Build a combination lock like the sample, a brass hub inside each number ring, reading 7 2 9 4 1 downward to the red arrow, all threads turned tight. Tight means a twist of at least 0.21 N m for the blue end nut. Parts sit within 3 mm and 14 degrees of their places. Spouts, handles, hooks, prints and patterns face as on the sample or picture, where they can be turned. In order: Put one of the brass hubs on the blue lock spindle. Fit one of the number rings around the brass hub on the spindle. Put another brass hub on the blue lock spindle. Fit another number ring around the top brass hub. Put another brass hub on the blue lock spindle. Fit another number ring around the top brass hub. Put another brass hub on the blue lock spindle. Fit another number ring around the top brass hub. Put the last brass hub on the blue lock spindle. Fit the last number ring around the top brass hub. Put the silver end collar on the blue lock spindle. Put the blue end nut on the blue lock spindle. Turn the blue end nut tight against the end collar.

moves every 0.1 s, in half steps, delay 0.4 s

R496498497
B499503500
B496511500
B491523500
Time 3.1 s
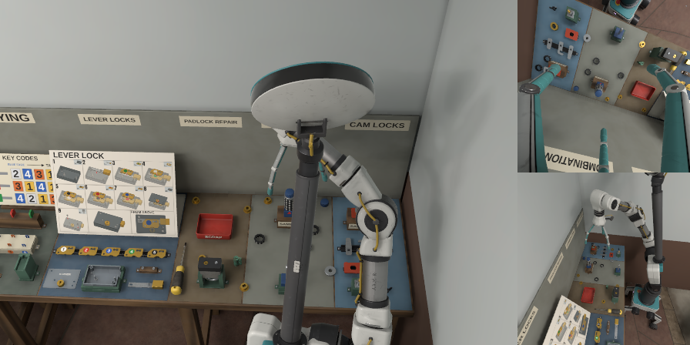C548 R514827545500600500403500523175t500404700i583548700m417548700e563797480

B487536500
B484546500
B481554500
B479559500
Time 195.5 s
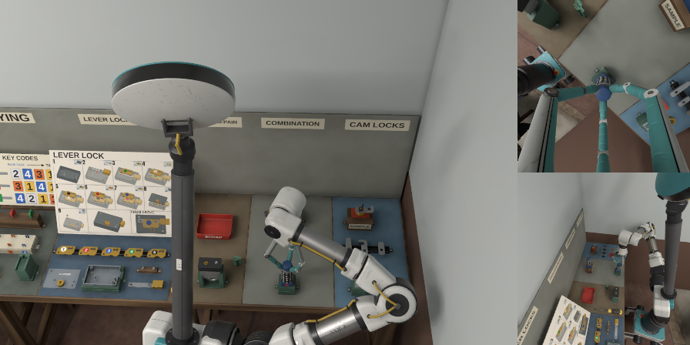C548 R509882502499600500600501509025t500481699i516509699m483509699e574835443

hold
R497496499500494500500t500507498i489494496m510493496
R497498499500484500500t500502499i496498499m504498499
R497498499500458500500t500499500i501500500m499500500
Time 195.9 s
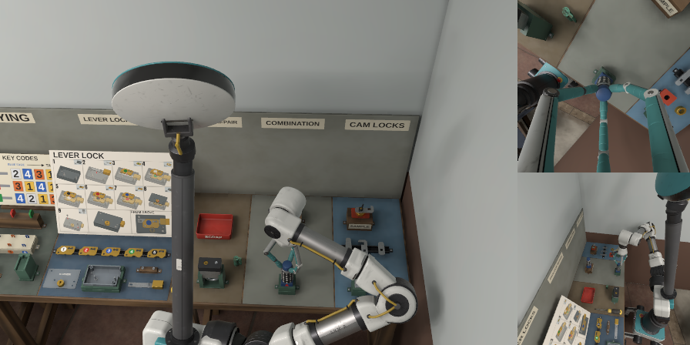C548 R509882502499600500600501505025t500481699i516509699m484509699e574834443

R496498497500430500500t500499500i501500500m499501500
R497496499500396500500t500498500i502500500m499501500
R499498498500368500500t500497500i502501500m499502500e505524515
R499498498502352499500t500498500i502501500m498502500
R497498499502344499500i503501500m498502500
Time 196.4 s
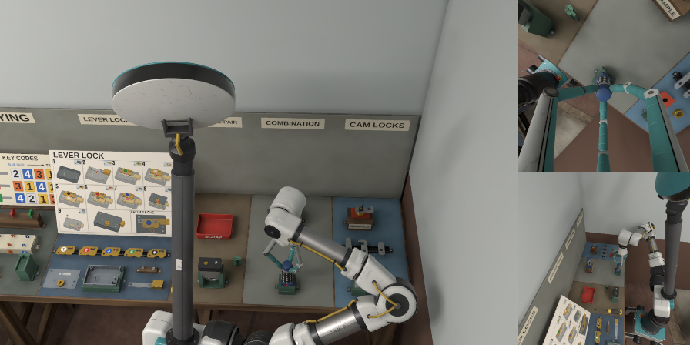C548 R508882502499600500597501523028t500480699i517510700m482509700e574835444

R497496499500342500500i502501500e506526517
R497496499499340498500t500499501
R496496497500340500500
R496498497500340500500e506530517
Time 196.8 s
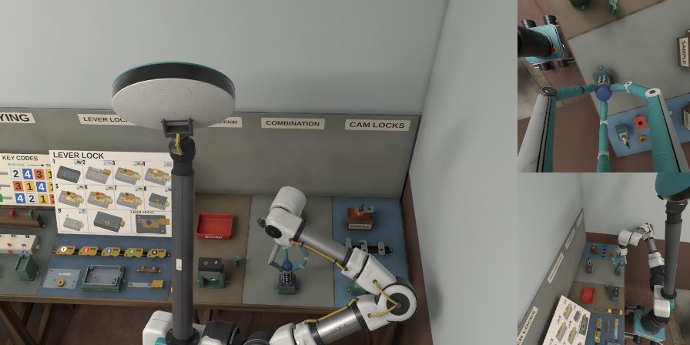C548 R509882502499600500557500582033t500477699i520511700m480512700e575839446

R496500497500340500500
R497498499500340500500e503526516
R497498499500340500500e502514508
R497498499500340500500e503510501
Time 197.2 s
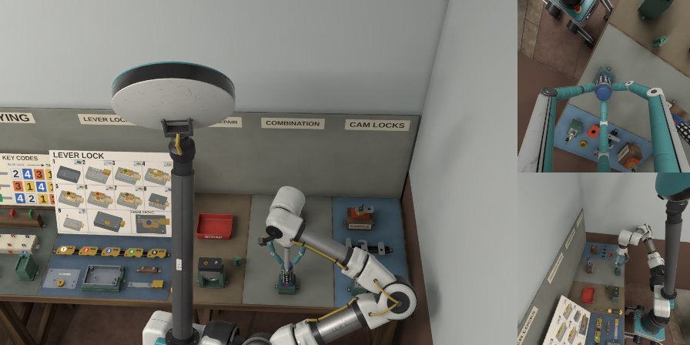C548 R509882502500600500474500597035t500476700i521512700m479512700e575842449

R496496497500340500500e504504494
R496496497502340499500t500499500e503508501
R497498499502340499500e501502497
R497498499500340500500e502506499
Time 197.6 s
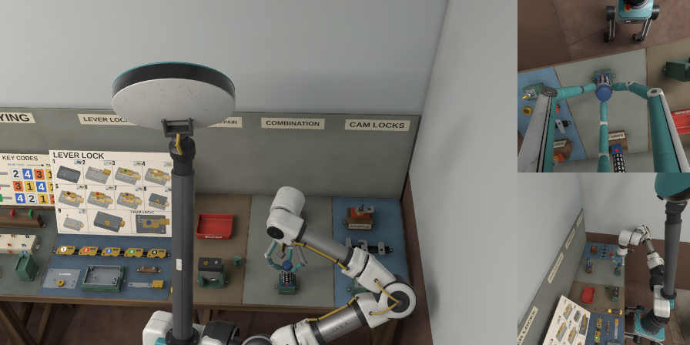C548 R509882502500600500415500553035t500476700i521512700m479512700e575845451

R497498499500340500500e503506496
R497498499500340500500e502506499
R498498496502340499500
R498496496502340499500e504506494
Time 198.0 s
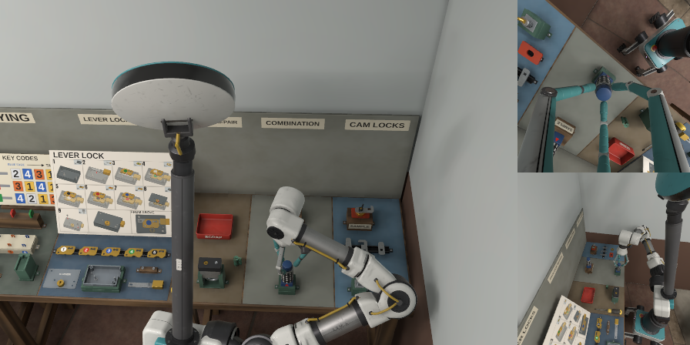C548 R509882502500600500408500460036t500475700i521512700m479512700e575845451

R498498496500340500500
R497496499500342500500e504512498
R497498499500362500500
R497498499500388500500
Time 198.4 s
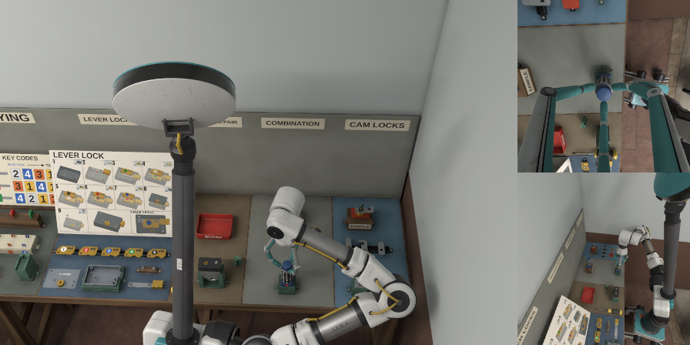C548 R509882502500600500461500408036t500475700i521512700m479512700e576845452

R497498499500428500500
hold
R497498499502484499500
hold
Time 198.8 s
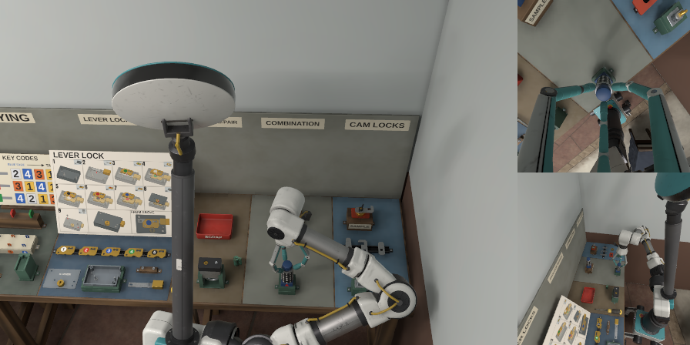C548 R509882502500600500540500408036t500475700i521512700m479512700e576847453

hold
R496498497500500500500
Rt500503500i497498500m503498500
Rt500506500i495497500m505497500
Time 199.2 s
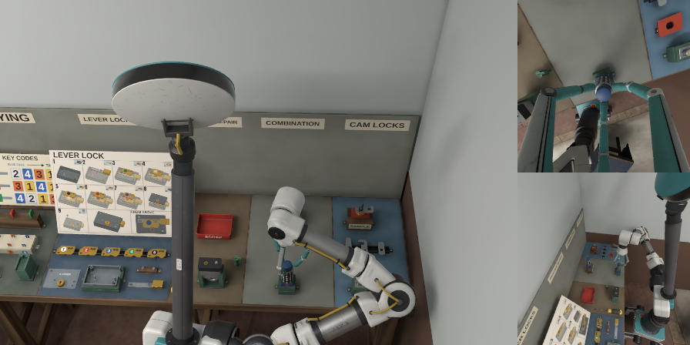C548 R509882502500600500560500420036t500475700i521512700m479512700e576848454

R497496499
Rt500506500i495497500m505497500
Rt500503499i495498499m504497499
Rt500509496i488493495m512493495
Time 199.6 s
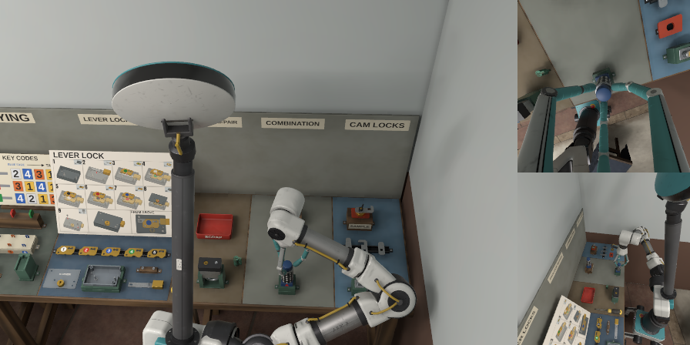C548 R509882502500600500560500420030t500478700i518510700m482511700e576848454

Rt500515495i481489492m519489492
Rt500516494i480488491m521488491
R497496499500502500500t500515495i480489492
R497496499500516500500
R497496499500534500500
R496496497500568500500m520487492
R496496497500600500500e502488481
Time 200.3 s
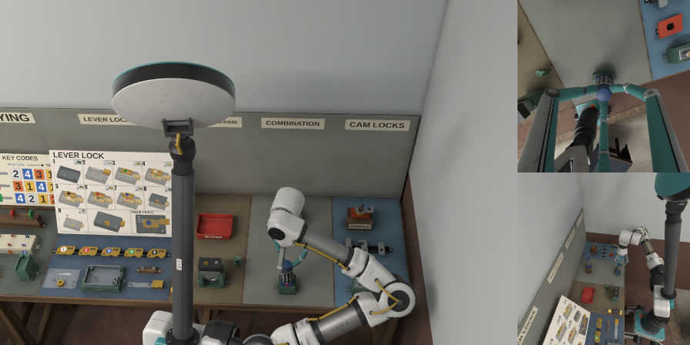C548 R509882502500600500560500420024t500482699i516509699m484510699e576848454

R496496497500628500500
R497496499500646500500e501480475
R497496499500654500500
R497496499500660500500e499476474
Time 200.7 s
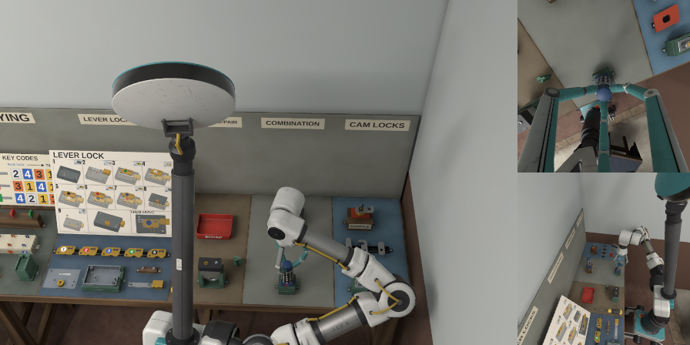C548 R509882502500600500535500406024t500482699i516509699m484510699e576847453

R497496499499660498500
R496496497499662498500
R497496499499662498500e498480481
R497496499502662499500
